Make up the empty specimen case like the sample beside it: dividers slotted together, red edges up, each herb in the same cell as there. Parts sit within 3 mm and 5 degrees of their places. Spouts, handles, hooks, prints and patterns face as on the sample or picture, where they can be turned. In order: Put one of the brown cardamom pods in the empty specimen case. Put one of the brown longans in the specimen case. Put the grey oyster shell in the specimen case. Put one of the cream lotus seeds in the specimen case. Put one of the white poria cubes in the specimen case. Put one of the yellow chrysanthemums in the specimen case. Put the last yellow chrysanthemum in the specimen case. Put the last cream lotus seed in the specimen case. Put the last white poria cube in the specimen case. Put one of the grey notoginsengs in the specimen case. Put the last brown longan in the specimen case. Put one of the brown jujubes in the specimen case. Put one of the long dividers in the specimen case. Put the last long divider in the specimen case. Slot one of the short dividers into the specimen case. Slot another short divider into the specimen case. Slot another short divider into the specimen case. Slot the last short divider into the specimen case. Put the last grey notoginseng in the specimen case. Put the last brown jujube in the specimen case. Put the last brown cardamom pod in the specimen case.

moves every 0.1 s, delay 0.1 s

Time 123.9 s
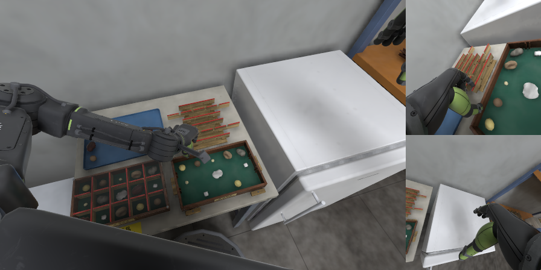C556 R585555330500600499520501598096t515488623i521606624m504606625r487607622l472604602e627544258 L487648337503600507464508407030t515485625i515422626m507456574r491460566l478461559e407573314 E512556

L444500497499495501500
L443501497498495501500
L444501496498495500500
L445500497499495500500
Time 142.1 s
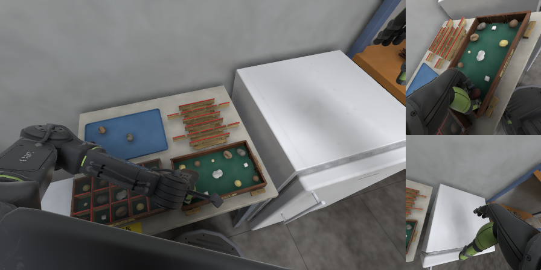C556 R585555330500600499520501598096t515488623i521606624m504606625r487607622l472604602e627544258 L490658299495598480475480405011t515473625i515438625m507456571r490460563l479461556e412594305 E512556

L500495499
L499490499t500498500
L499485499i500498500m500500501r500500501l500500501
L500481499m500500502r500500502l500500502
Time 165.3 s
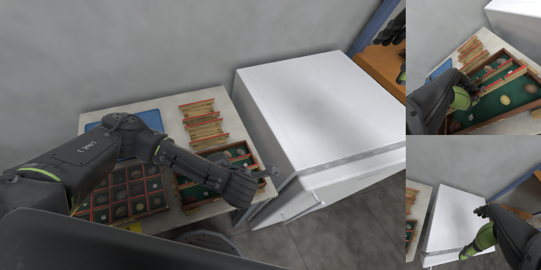C556 R585555330500600499520501598096t515488623i521606624m504606625r487607622l472604602e626544258 L514649313500600505532504405001t515464624i524449626m506448625r490459560l478459554e451595314 E512556

L499506499
hold
hold
L499499500
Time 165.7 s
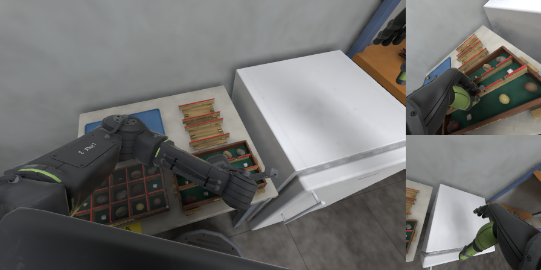C556 R585555330500600499520501598096t515488623i521606624m504606625r487607622l472604602e626544258 L514651313500600504532504405001t515464624i524449626m506448625r490458559l478459554e451596313 E512556

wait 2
L499499499
L499501499
L499503499
L499506499500501500500
L499507499
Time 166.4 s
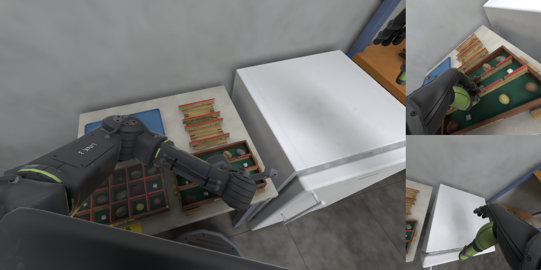C556 R585555330500600499520501598096t515488623i521606624m504606625r487607622l472604602e626544258 L514652313500600505532504405001t515464624i524449626m506448625r490458559l478459554e451596313 E512556

L499506499
L499505499
L499504499
L499503499
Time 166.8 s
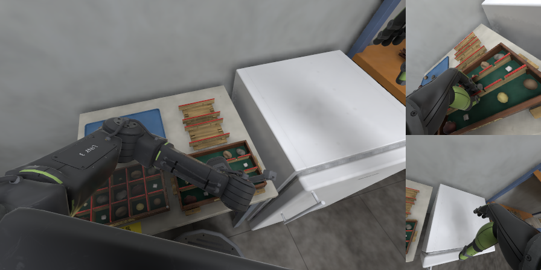C556 R585555330500600499520501598096t515488623i521606624m504606625r487607622l472604602e626544258 L514655312500600504531504405001t515464624i524449626m506448625r490458559l478459554e451597312 E512556

hold
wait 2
Lt500497499i500502499m500501499
Lt500501500i500501500m500501500
L499498500t500502500i500498500m500498500
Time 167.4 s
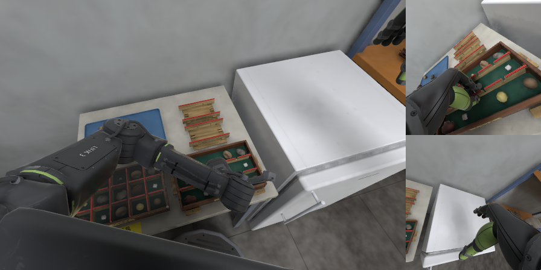C556 R585555330500600499520501598096t515488623i521606624m504606625r487607622l472604602e626544258 L514656312500600504531504405001t515464624i524449626m506448625r490458559l478459554e451598312 E512556

L499496500t500504500i500496500m500495500
L499494499t500510500i500486500m500487500r500500502l500500501
L499491500t500511500i500483500m500485500r500500503l501502503
L499482502t500506500r500499503l500501504e501491507
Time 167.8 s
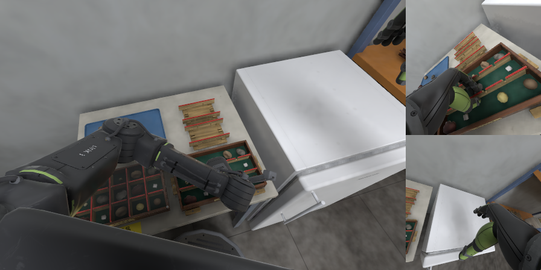C556 R585555330500600499520501598096t515488623i521606624m504606625r487607622l472604602e626544258 L514655312500600504531504405018t515472624i524440626m506438625r490458560l478459554e451597312 E512556

L498474508t500502500i500494500r500500502l501502503e499486510
L494475524499501500500r500500502l501501502e489481513
L491482540l500500502e481478514
L490490549498502500500r500500502e478479512
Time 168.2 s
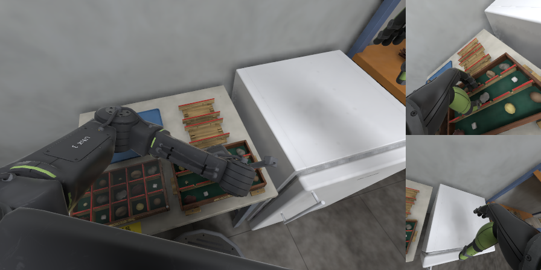C556 R585555330500600499520501598096t515488623i521606624m504606625r487607622l472604602e626543258 L513645320500600504531504405030t515476624i524431626m506431625r490458563l479461558e449592316 E512556

L489497551498502499500r500501501l500500501e479482509
L489502551499502499500r500501501e482486506
L490505549499502499500r500501501e487489504
L492508539e492493502
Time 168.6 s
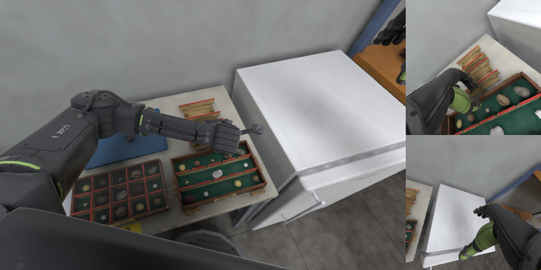C556 R585555330500600499520501598096t515488623i521606624m504606625r487607622l472604602e626544258 L509645342500600501528501404030t515476624i524431626m506431625r490459565l478461560e440584320 E512556

L493508529r500501501
L496505514
L498501504
hold
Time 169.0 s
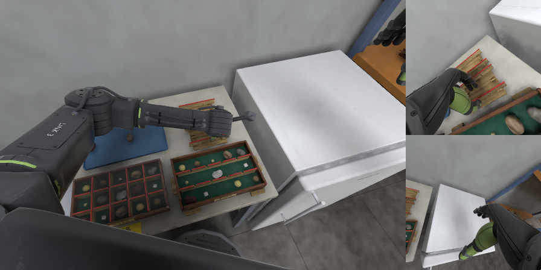C556 R585555330500600499520501598096t515488623i521606624m504606625r487607622l472604602e626544258 L507648352500600500527500404030t515476624i524431626m506431625r490460566l478461560e438582321 E512556

hold
hold
L499505499t500495500i500506500m500504500
L499512499499500500500
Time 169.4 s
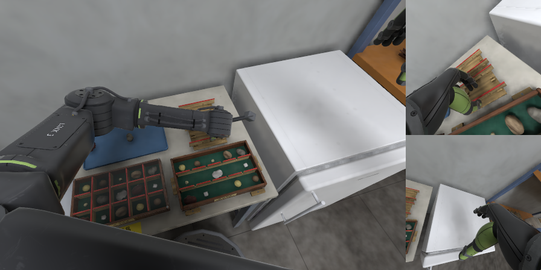C556 R585555330500600499520501598096t515488623i521606624m504606625r487607622l472604602e626544258 L507648353500600501527501404030t515476624i524431626m506431625r490460566l478461560e438582321 E512556

L499516499t500495500i500506500m500504500
L499515499t500495500i500506500m500504500
L499511499i500506500m500504500
L499506499t500496500i500506500m500504501
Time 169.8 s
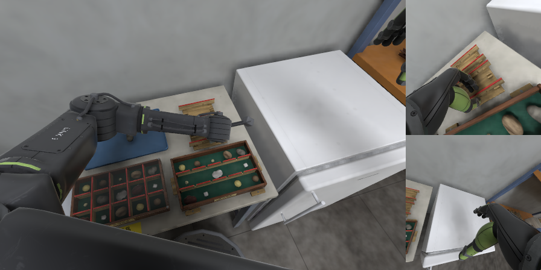C556 R585555330500600499520501598096t515488623i521606624m504606625r487607622l472604602e626544258 L507655352500600499527499404016t515469624i524439626m506436625r490460566l478461560e439585319 E512556

L499502499t500496500i500507499m500504500
Lt500495500i500507500m500505500
Lt500495500i500505500m500506500
Lt500495500m500505500
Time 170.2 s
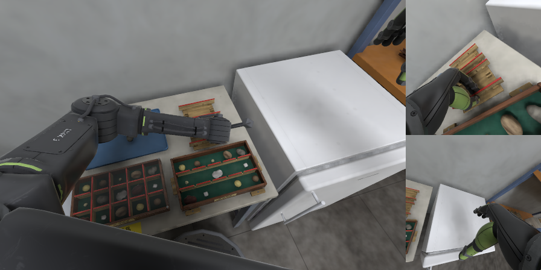C556 R585555330500600499520501598096t515488623i521606624m504606625r487607622l472604602e626544258 L507657352500600500527500404005t515464625i524447626m506442625r490460566l478461560e439586319 E512556

Lt499500500i499502499m500505500
Lt500497499i499504499m500501500
Lt500493497i498506498m500502498r500500498l501499498
Lt501492497r500500497
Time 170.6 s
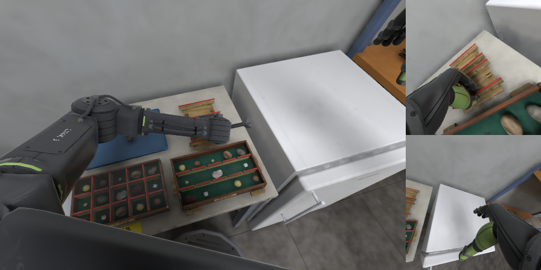C556 R585555330500600499520501598096t515488623i521606624m504606625r487607622l472604602e626544258 L507656352500600500527500404002t515463625i524447626m506446626r490460566l478461559e439586319 E512556

Li499506498m500502499r500500497l501500497
Lr500500497l500500498
Lr500500497l500500498
hold
L499493499r500499498l500499498
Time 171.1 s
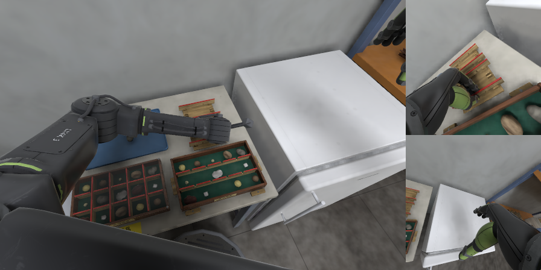C556 R585555330500600499520501598096t515488623i521606624m504606625r487607622l472604602e626544258 L507656352500600500527500404000t515463624i525448626m506447625r490460562l479460556e439586319 E512556

L499486499
L500477500e497487506
L500471499500502500500
L502475496500508500500
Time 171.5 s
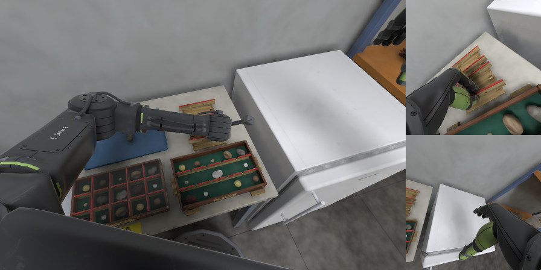C556 R585555330500600499520501598096t515488623i521606624m504606625r487607622l472604602e626544258 L507651352500600500527500404000t515463624i525449626m506446625r490459560l478459554e438584320 E512556

L505483493500515500500
L507489491500518500500
L509492489500518499500
L509494488500518499500
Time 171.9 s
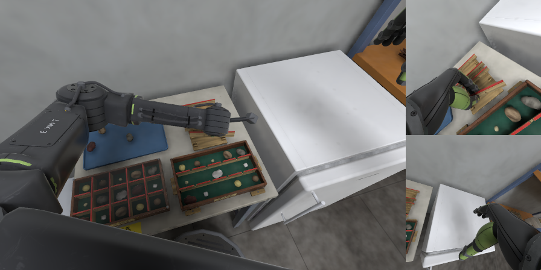C556 R585555330500600499520501598096t515488623i521606624m504606625r487607622l472604602e626544258 L509643350500600500509500400000t515463624i525449626m506446625r490459560l478459554e435579322 E512556

L509495488500518500500e495492502
L510497487500518500500e497493502
L510498487500518500500e497494502
L510498488500518500500e497496501
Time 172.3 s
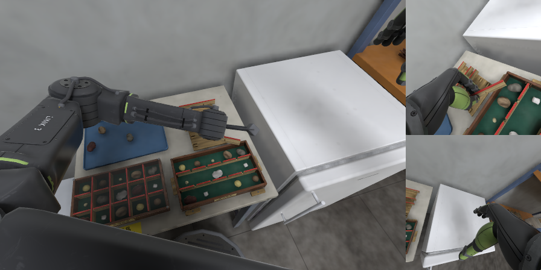C556 R585555330500600499520501598096t515488623i521606624m504606625r487607622l472604602e626544258 L514642345500600500482500402000t515463624i525449626m506446625r490459560l478459554e433576322 E512556

L510498488500518499500e497495501
L509499487500518499500
L509499487500518500500
L510499487500518500500
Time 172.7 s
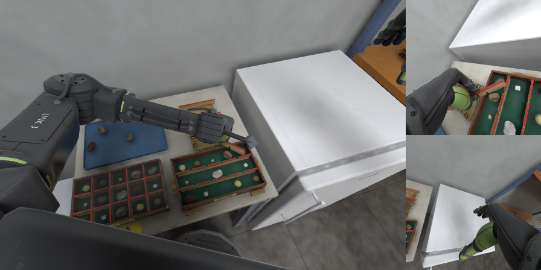C556 R585555330500600499520501598096t515488623i521606624m504606625r487607622l472604602e626544258 L518641340500600500456500410000t515463624i525449626m506446625r490459560l478459554e431574323 E512556

L511499488500518500500
L510499488499518500500
L510499488499518499500e502492503
L510500487500518499500e504492503
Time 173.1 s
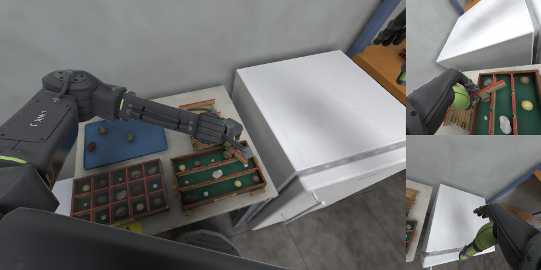C556 R585555330500600499520501598096t515488623i521606624m504606625r487607622l472604602e626544258 L523641334499600500433500426000t515463624i525449626m506446625r490459560l478459554e432572323 E512556

L510500487500518500500
L510500488500518500500
L509501488500518499500
L509502488500518499500
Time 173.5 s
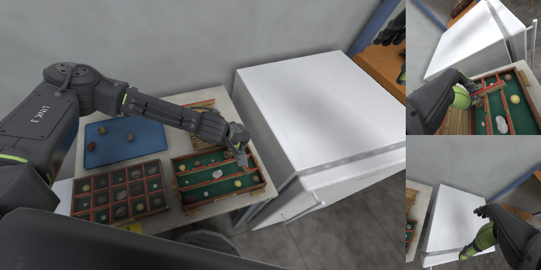C556 R585555330500600499520501598096t515488623i521606624m504606625r487607622l472604602e626544258 L528642329500600500416500446000t515463624i525449626m506446625r490459560l478459554e434569325 E512556

L508504489500517500500t502493498r500499499
L507507491500514500500
L505511493500510500500e511497502
L502507495
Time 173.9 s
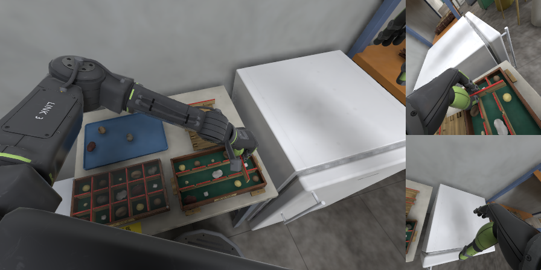C556 R585555330500600499520501598096t515488623i521606624m504606625r487607622l472604602e626544258 L532644325500600500405500469000t515463624i525449626m506446625r490458559l478459554e438567326 E512556

L500501498
hold
hold
L498501499500498497500
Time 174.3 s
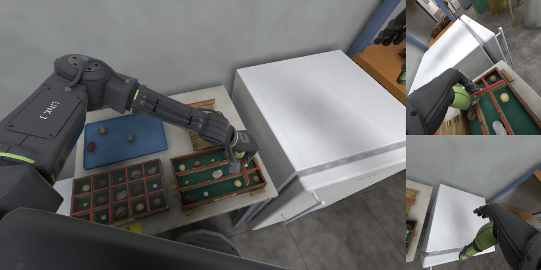C556 R585555330500600499520501598096t515488623i521606624m504606625r487607622l472604602e626543258 L533646324500600500404500473000t515463624i525449626m506446625r490458559l478459554e439566326 E512556

L497502499500495494500
L497503499501493493500
L497502499501493494500
L498501499501495496500
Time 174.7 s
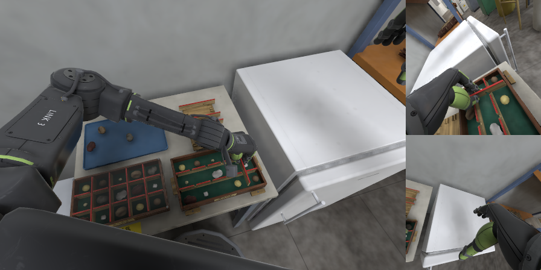C556 R585555330500600499520501598096t515488623i521606624m504606625r487607622l472604602e626543258 L533647324508600501406508466000t515463624i525449626m506446625r490458559l478459554e435572324 E512556

hold
L499500499500500500500
L499499499
hold
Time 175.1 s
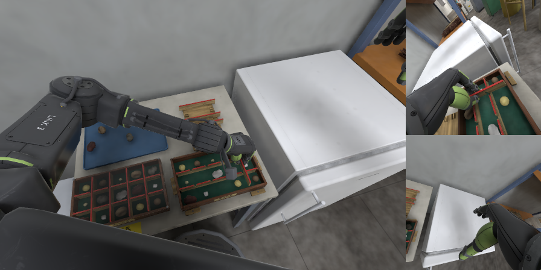C556 R585555330500600499520501598096t515488623i521606624m504606625r487607622l472604602e626543258 L533648324510600502407510463000t515463624i525449626m506446625r490458559l478459554e433576323 E512556

hold
L499499500
L500500500501499500500
L500501499
L500503499
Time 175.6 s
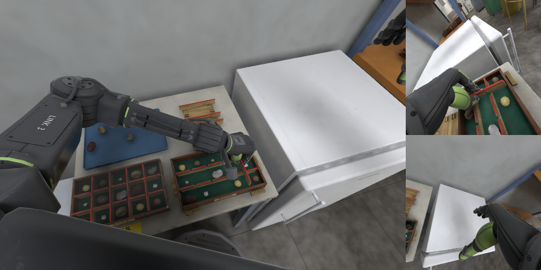C556 R585555330500600499520501598096t515488623i521606624m504606625r487607622l472604602e626543258 L533648324510600502408510463000t515463624i525449626m506446625r490458559l478459554e433576322 E512556

L499503500500500500500
L499504499
L499504499
L499504499
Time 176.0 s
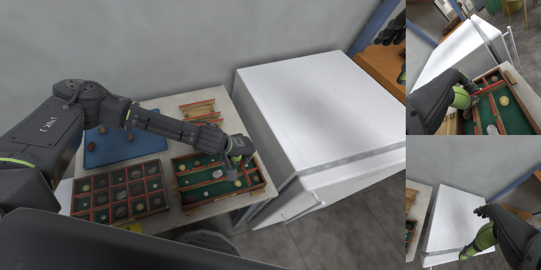C556 R585555330500600499520501598096t515488623i521606624m504606625r487607622l472604602e626543258 L533650324509600502408510463000t515463624i525449626m506446625r490458559l478459554e433577322 E512556

L499502499
hold
hold
L499500499t503490498i498507498m500504498
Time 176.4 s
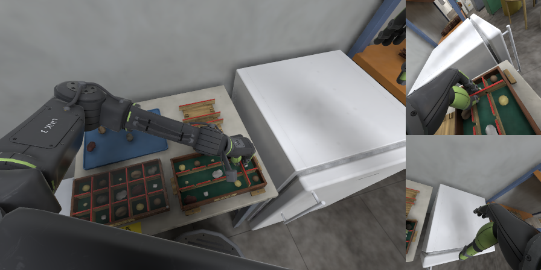C556 R585555330500600499520501598096t515488623i521606624m504606625r487607622l472604602e626543258 L533651324509600502408510463000t515463624i525449626m506446625r490458559l478459554e433578322 E512556

L499502499t504482494i496511496m499508496
L499504500t504473488i495515493m499512493l500500499
L499506500t505471487i495515493m499512493r500499498l500499498
L499506499
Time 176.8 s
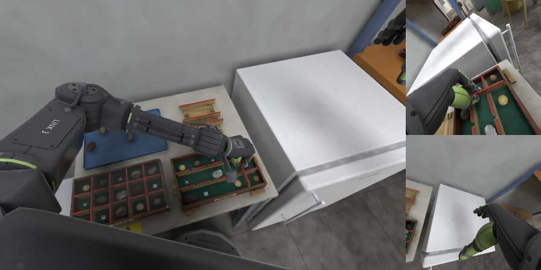C556 R585555330500600499520501598096t515488623i521606624m504606625r487607622l472604602e626544258 L533653324509600502408510463000t516462624i526451625m506447625r490458559l478459553e434579322 E512556

L499507499r499499498l500499498
L498508500i495515493
L499507499
L499505500
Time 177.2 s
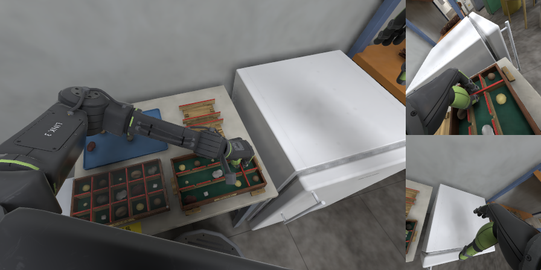C556 R585555330500600499520501598096t515488623i521606624m504606625r487607622l472604602e626544258 L533656324510600502408510463000t515462624i524449626m507447624r490457556l478458551e434581321 E512556

L498505500
hold
hold
L498501499t504478491i496512495m499509496
L498499499t501492498i499504499m500503499
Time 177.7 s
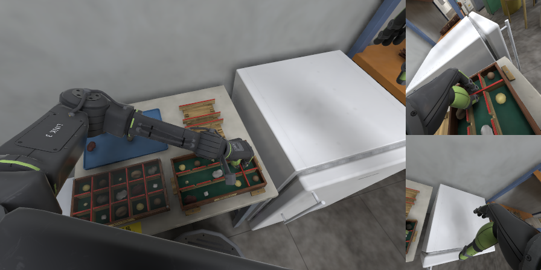C556 R585555330500600499520501598096t515488623i521606624m504606625r487607622l472604602e626544258 L533656324510599502408510463000t515462624i524449626m507447624r489457556l478458551e434582321 E512556

L498498499t500501500i500499500m500499500
L499497499t500503500i501497500m500497500
L499495499t500505500i499498499m500495500
L499491500t500515499i500479498m500485500r500500502l501502502
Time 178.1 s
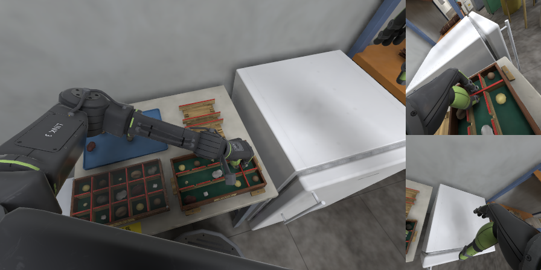C556 R585555330500600499520501598096t515488623i521606624m504606625r487607622l472604602e626543258 L533656324509600502408510463002t515464625i524449626m507445625r489457556l478458551e434582320 E512556

L498483502500499500500t500514499i500478498r500502506l500501502e499487505
L496478504500497500500t500507499i500484498r500501505l501502505e497483506
L492480508499492500500i500496500r500500502e493490502
L489486513499486500500t500498501r500500502e491498499
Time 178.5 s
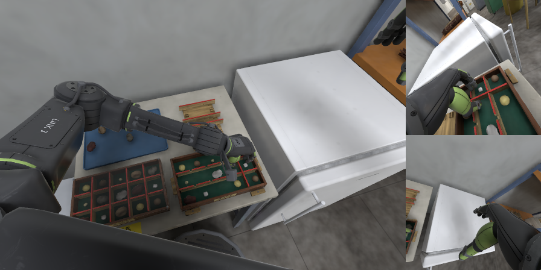C556 R585555330500600499520501598096t515488623i521606624m504606625r487607622l472604602e626544258 L532650325509600503409510461032t515478624i523429624m507431625r490459561l478460554e433578322 E512556

L487490517499483501500t500499501l500500502e492504497
L487493517499482501500r500500502e494505497
L486495518499482501500r500500502l500500502e495503498
L486496519499482501500e496503498
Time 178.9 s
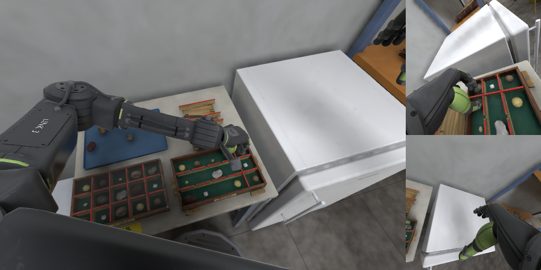C556 R585555330500600499520501598096t515488623i521606624m504606625r487607622l472604602e627544258 L528646332508600503420508440031t515476625i523430625m507431625r490459563l478461557e429578321 E512556

L486496519499482501500l501500502e497503498
L486497518500482501500r500501501e499503498
L486498518500483501500e500503499
L486499518499483500500r500501501e501502499
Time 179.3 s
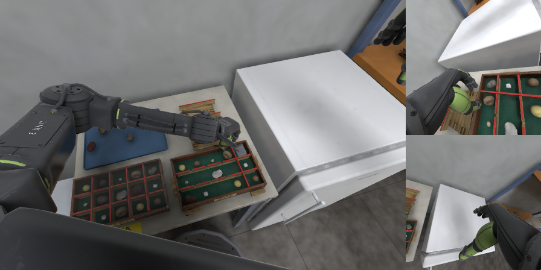C556 R585555330500600499520501598096t515488623i521606624m504606625r487607622l472604602e626544258 L522644340506600503439506421031t515476625i523430625m507431625r490459565l479461559e428579320 E512556

L486499519499482500500
L486499519499482501500
L487500518499483501500
L486500518499483501500
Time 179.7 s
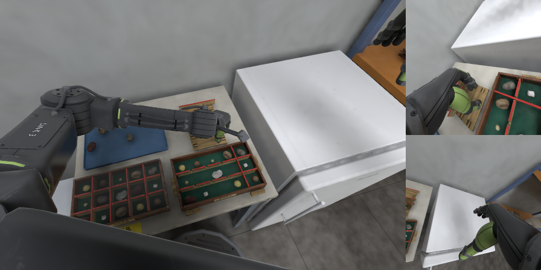C556 R585555330500600499520501598096t515488623i521606624m504606625r487607622l472604602e627544258 L516645349504600502462504408031t515476625i523430625m507431625r490460566l479461560e428581320 E512556

L486500518499482501500
L486500518500482501500
L486501519500483501500
L486502519499483501500e509501502
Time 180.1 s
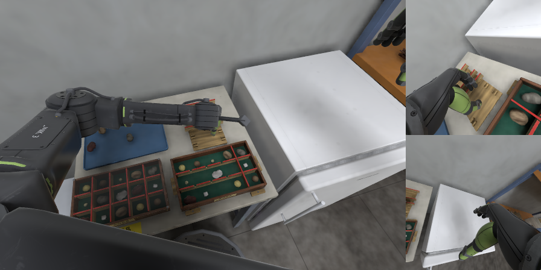C556 R585555330500600499520501598096t515488623i521606624m504606625r487607622l472604602e627544258 L510645357503600502488502401031t515476625i523430625m507431625r490460566l479461560e430582319 E512556

L487503519499482501500e511500503
L487503518499483501500e511501502
L487504517500485501500e509502500
L489505514500488500500
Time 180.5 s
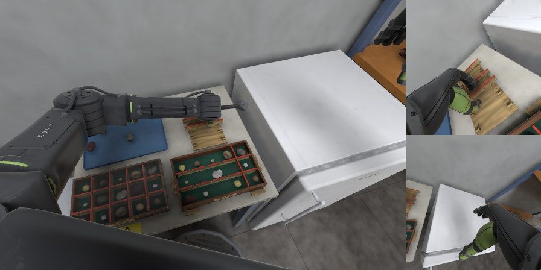C556 R585555330500600499520501598096t515488623i521606624m504606625r487607622l472604602e626543258 L505646366501600500514500401031t515476625i523430625m507431625r490460566l479461560e434582320 E512556

L492504509500493500500
hold
hold
hold
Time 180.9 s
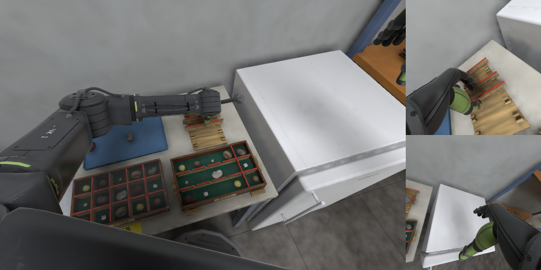C556 R585555330500600499520501598096t515488623i521606624m504606625r487607622l472604602e626544257 L502649370501600500525500403031t515476625i523430625m507431625r490460566l479461560e436583320 E512556

L500505499t500494499i500504500m499504500
L500511499
L499515499500499500500t500495500i500504500m500504500
L499514500t500497500i500504500m500504500
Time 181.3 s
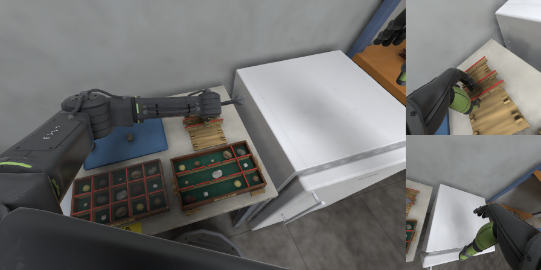C556 R585555330500600499520501598096t515488623i521606624m504606625r487607622l472604602e627544258 L502651370500600500525500403024t515472624i523433625m506434625r490460566l479461560e436585319 E512556

L499511500t500497500i500504500m500504500
L499506499t500497500i500504500m500504500
Lt500497500i500505500m500504500
Lt500497500i500505500m500504500
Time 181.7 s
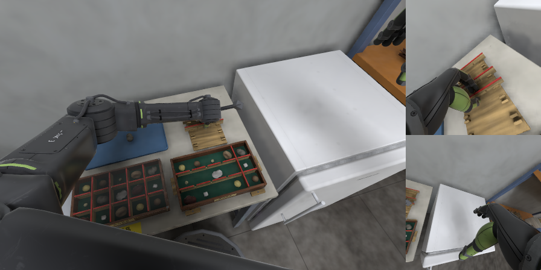C556 R585555330500600499520501598096t515488623i521606624m504606625r487607622l472604602e626544258 L502656370500600500526500403015t515468624i523438625m506438625r490460566l479461560e438587318 E512556

Lt500496500i500505500m500504500
Li500505500m500504500
Lt500496500i500505500m500504500
Lt500496500i500505500m500504500
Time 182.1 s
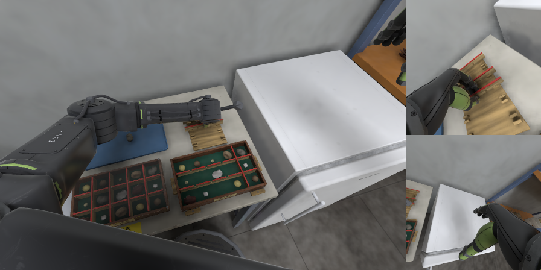C556 R585555330500600499520501598096t515488623i521606624m504606625r487607622l472604602e626544258 L502656370500600500526500403005t515464624i523444626m506443625r490460566l479461560e438587318 E512556

Lt500496500i500503500m500505500
Lt500498499i500502499m500500499
Lt500494497i499503498m500501498r500500498l500500498
Lt500494498m500501499r500500497
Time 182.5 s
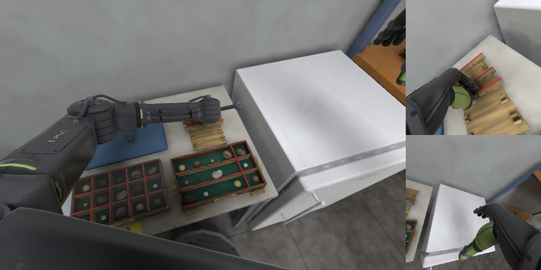C556 R585555330500600499520501598096t515488623i521606624m504606625r487607622l472604602e626544258 L502656370500600500526500403001t515463625i524447626m506446626r490460566l479461560e438587318 E512556

Lt500494499i499504499m500503500l501500497
Lr500500497
Lr500500497l501500498
hold
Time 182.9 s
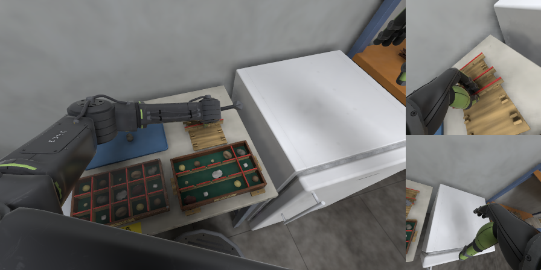C556 R585555330500600499520501598096t515488623i521606624m504606625r487607622l472604602e626544258 L502656370500600500526500403001t515462625i524447626m507446625r490460563l479461557e438587318 E512556

Lt501494498r500499498l500499498
hold
hold
L499493499
L499485499
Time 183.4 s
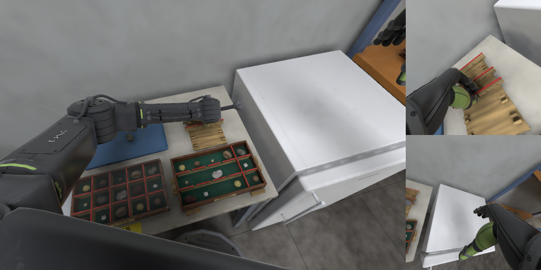C556 R585555330500600499520501598096t515488623i521606624m504606625r487607622l472604602e626544258 L502656370500600500526500403000t515462625i524447626m507446626r490459560l479460554e438587318 E512556

L500475499500501500500e496487506
L500471497500503500500
L501475492500509500500
L503482486500514500500
